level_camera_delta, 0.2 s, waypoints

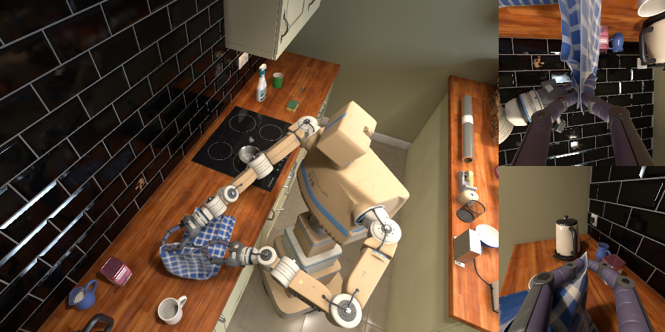R -283 982 420, -75 24 -62, -64 0 77, 0, tips 0 -4 146, 0 13 147. L -132 966 405, -93 27 24, -25 0 -97, 0, tips 0 5 147, 0 -12 148. Camera 2165, 2 77 64, 100 -3 0

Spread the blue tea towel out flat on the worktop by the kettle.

R500507499501500499499t500512494i500482492 L500505499500500499499t500471482i500540474
